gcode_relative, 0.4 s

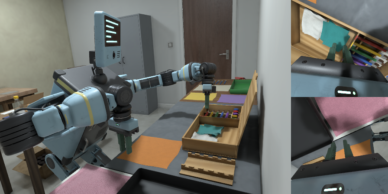R 425 -239 130, -1 0 -100, -97 24 1, 24. L 623 302 136, 0 -24 -97, -15 96 -23, 21. Base. Camera 821 -790 495, -45 86 -25, 89 45 -9

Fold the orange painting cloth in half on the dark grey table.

T1 G91 G1 X-1.8 Y12.1 Z-2.3 A0.0 B0.0 C0.0 S56.2
T2 G91 G1 X-21.0 Y-20.0 Z-0.1 A1.7 B0.7 C7.4 S56.4
